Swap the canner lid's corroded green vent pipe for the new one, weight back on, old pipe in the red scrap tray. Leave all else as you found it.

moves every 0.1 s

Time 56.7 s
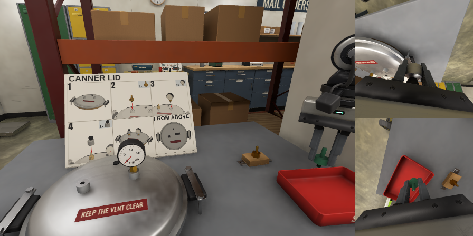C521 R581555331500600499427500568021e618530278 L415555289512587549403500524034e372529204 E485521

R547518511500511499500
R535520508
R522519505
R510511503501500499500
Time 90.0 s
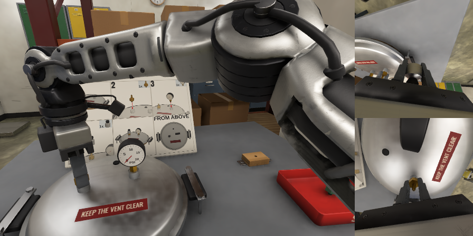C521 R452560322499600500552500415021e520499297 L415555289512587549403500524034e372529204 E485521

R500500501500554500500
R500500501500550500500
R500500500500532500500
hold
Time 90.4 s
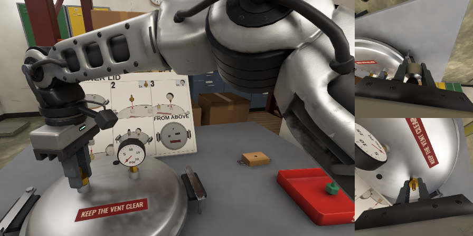C521 R452560322499600500488500401021e519496294 L415555289512587549403500524034e372529204 E485521

hold
hold
R500500500500500500513
hold
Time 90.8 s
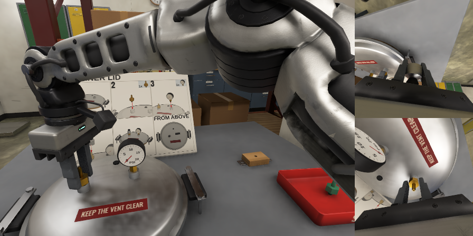C521 R452560322499600500486500401034e519496294 L415555289512587549403500524034e372529204 E485521

hold
hold
R500500500500488500500
R500500500500468500500
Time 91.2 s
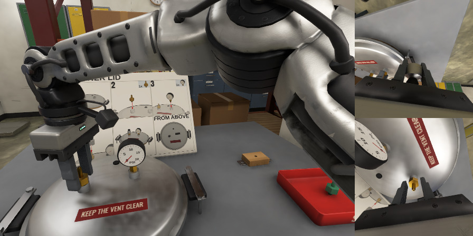C521 R452560322499600500499500400034e519496294 L415555289512587549403500524034e372529204 E485521

R501500500500454500500
R500500500500450500500
R500500500500449500500
R500500500500449500500
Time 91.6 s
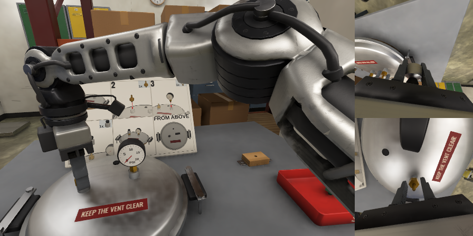C521 R452560322499600500567500426034e520500298 L415555289512587549403500524034e372529204 E485521

R501500500500449500500
R500500500500449500500
R500500500500449500500
R500500500500449500500e501505504
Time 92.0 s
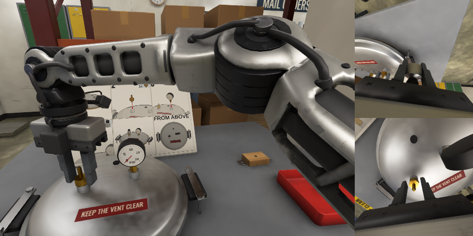C521 R452560322500600499600500493034e521503301 L415555289512587549403500524034e372529204 E485521

R500500500500449500500
R500500500500449501500
R500500500500449501500
R500500500500449500500
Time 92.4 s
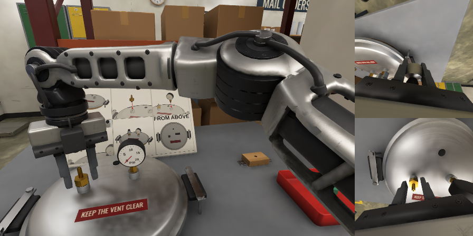C521 R452560322500600499577500564034e522506303 L415555289512587549403500524034e372529204 E485521

R500500500500449500500
R500500500500449500500
R500500500500449500500
R500500500500449500500
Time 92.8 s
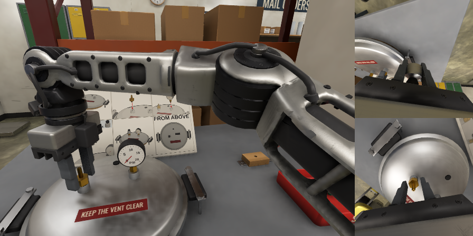C521 R452560322501600499512500599034e522509305 L415555289512587549403500524034e372529204 E485521

R500500500500449500500
R500500500500449500500e501503501
R500501500500448500500
R500500500500448500500
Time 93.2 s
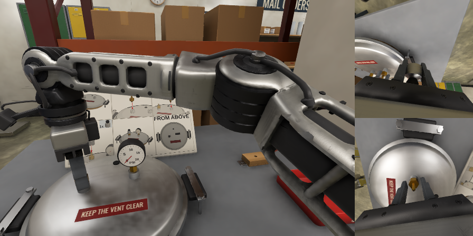C521 R452560322501600500440500580034e522511306 L415555289512587549403500524034e372529204 E485521

R500500500500460500500
R500500500500481500500
hold
hold
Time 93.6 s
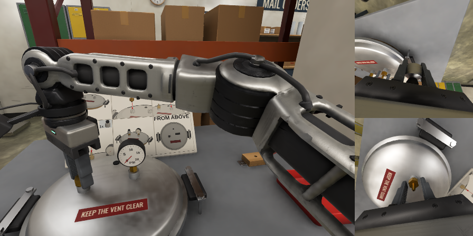C521 R452560322501600500421500561034e522513307 L415555289512587549403500524034e372529204 E485521

R500500500500500500466
hold
hold
hold
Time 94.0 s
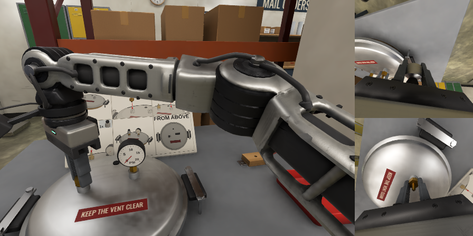C521 R452560322501600500421500561021e522513307 L415555289512587549403500524034e372529204 E485521

R500500500500512500500
R500500500500534500500
R500500500500549500500
R500500500500554500500
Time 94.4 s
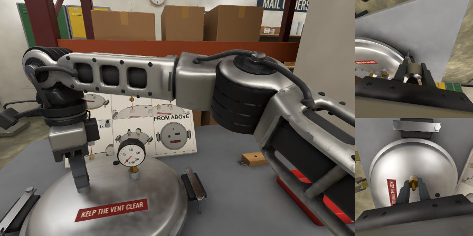C521 R452560322501600500462501593021e522512306 L415555289512587549403500524034e372529204 E485521

R499500500500554500500
R499500500500554500500e500492496
R499500500500554500500
R499500500500555500500
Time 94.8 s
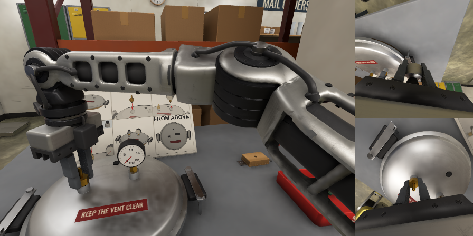C521 R452560322500600499540500591021e522509305 L415555289512587549403500524034e372529204 E485521

R499500500500555500500
R499500501500554500500
R499500501500554500500
R499500501500554500500e498489493
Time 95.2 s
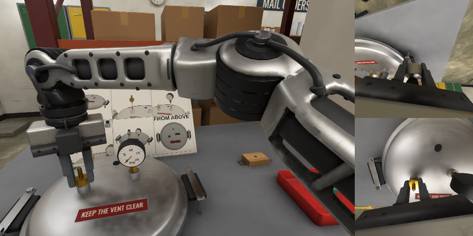C521 R452560322500600499594500534021e522506303 L415555289512587549403500524034e372529204 E485521

R500500501500554500500
R500500501500555500500
R500500501500555500500
R500500501500554500500
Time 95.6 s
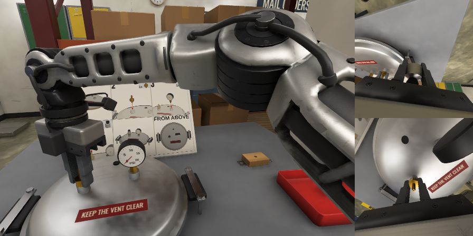C521 R452561322499600500589500455021e522502300 L415555289512587549403500524034e372529204 E485521

R500500501500548499500
R500500501500536500500
R500499501500524500500
R500499501500516500500
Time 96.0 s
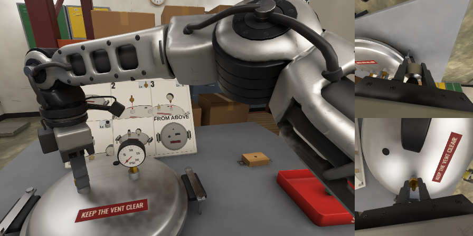C521 R452561322499600500559500420021e521500298 L415555289512587549403500524034e372529204 E485521

R500498501500510500500
hold
hold
R500498501500503500513
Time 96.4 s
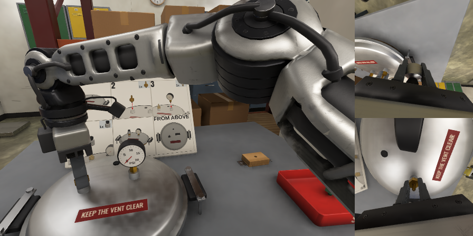C521 R452561322500600500556500417021e520500298 L415555289512587549403500524034e372529204 E485521

hold
hold
hold
R500499499500501500506
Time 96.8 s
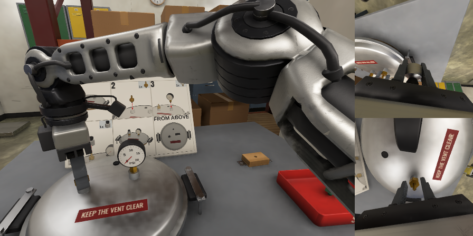C521 R452560322499600500554500416040e520499298 L415555289512587549403500524034e372529204 E485521

R500489499
R501477499500500500514
R504464498
R509457495
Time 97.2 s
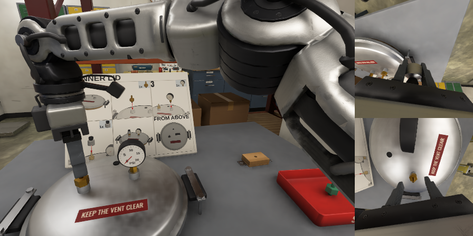C521 R453548321499600500554500416054e521497296 L415555289512587549403500524034e372529204 E485521

R521461488
R533471481 L501499501
R542481479 L508497508500501500500
R546487481e548478492 L517495516500503500500
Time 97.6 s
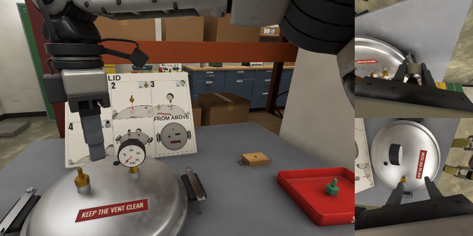C521 R468537313499600500554501416054e535486293 L417555291513587548403500525034e372527205 E485521

R549491487 L528493526500505500500
R551494493 L536490533500507500500
R553497500 L540489537501508500500e517456544
R553499505 L540489537501508500500e520465546
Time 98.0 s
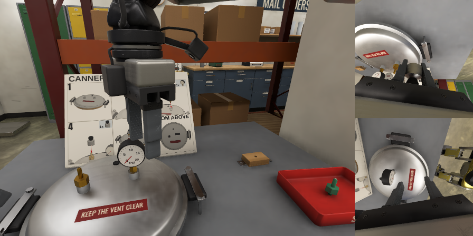C521 R490534311499600500554501416054e557481290 L433551305517587547406500534034e378508220 E485521

R551499506 L540489537501507499500
R548499506 L540489537501507499500
R539499505 L538493536500508500500
R527499503 L534499532500508500500e521495541
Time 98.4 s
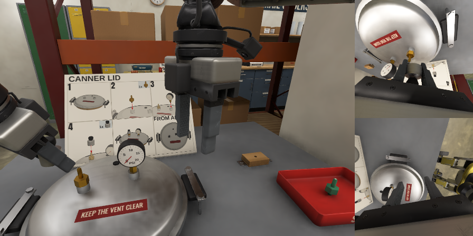C521 R508534313499600500554501416054e575484288 L449548320522587544410500545034e389497239 E485521

R513499501 L523509521e510508530
L511517510e502510516
L503512504
hold
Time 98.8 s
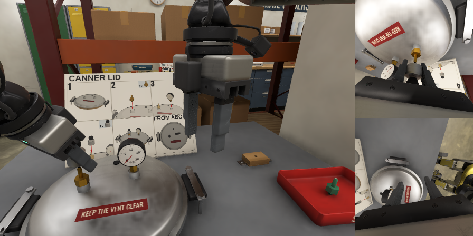C521 R510533314499600500554500416054e578485288 L454552325523587544412500547034e392499248 E485521

hold
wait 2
L500504500
L500508500
L500509500
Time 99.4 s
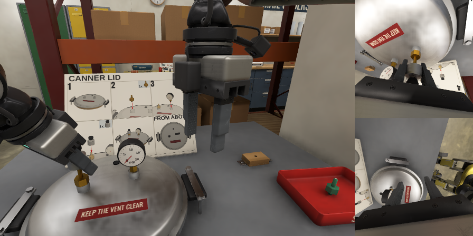C521 R510533314499600500554500416054e578485288 L454555325523587544411500547034e392499248 E485521

L500508500
L500508500
L500508500
L500509499
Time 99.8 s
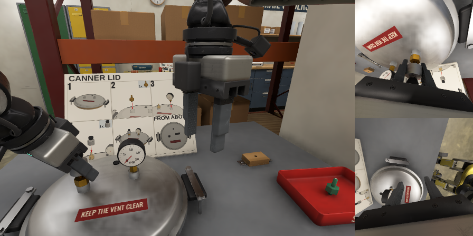C521 R510533314499600500554500416054e578485288 L454558325523587544412500547034e392500249 E485521

L500509499
hold
L500502500
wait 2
L500501500500500500527
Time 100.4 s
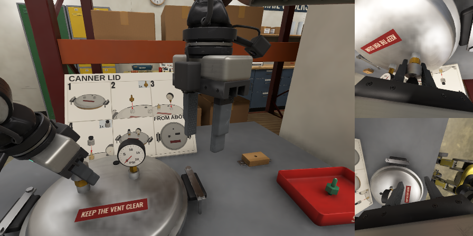C521 R510533314499600500554500416054e578485288 L454560325523587544412500547034e391501250 E485521

hold
hold
hold
L498495498500500500506
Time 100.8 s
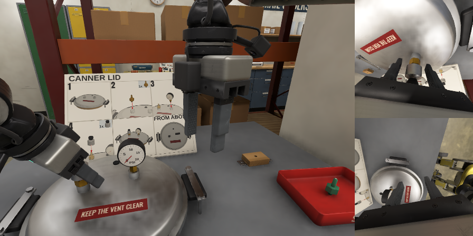C521 R510533314499600500554500416054e578485288 L454560325523587544412500547061e391501250 E485521

L496485493
R500500500 L492474486500500500513
L487464481
L480462478
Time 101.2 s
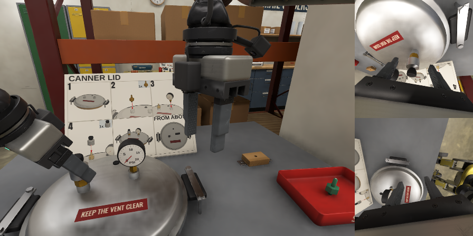C521 R510533314499600500554500416054e578485288 L451550319523587544411500546080e389499242 E485521

L473465478e484506470
L472472481
L476480486
L484488491
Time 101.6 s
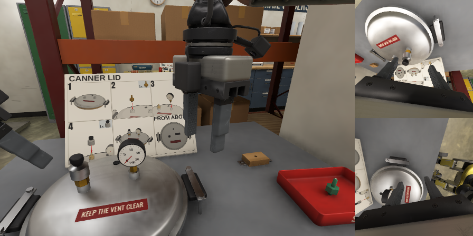C521 R510533314499600500554500416054e578485288 L440538311524586544412500547080e383502231 E485521

hold
hold
hold
L500500500
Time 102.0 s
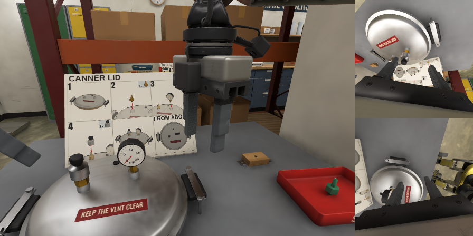C521 R510533314499600500554500416054e578485288 L438537310523587544412500547080e382502230 E485521

hold
hold
hold
hold
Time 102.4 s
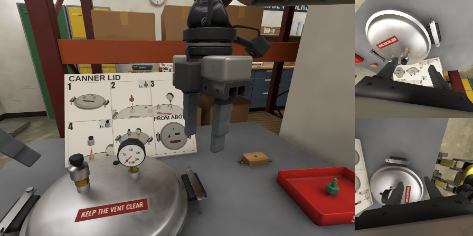C521 R510533314499600500554500416054e578485288 L438537310523587544412500547080e382502230 E485521

hold
hold
hold
hold
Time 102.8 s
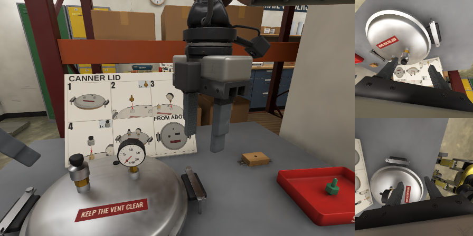C521 R510533314499600500554500416054e578485288 L438537310523587544412500547080e382502230 E485521

done
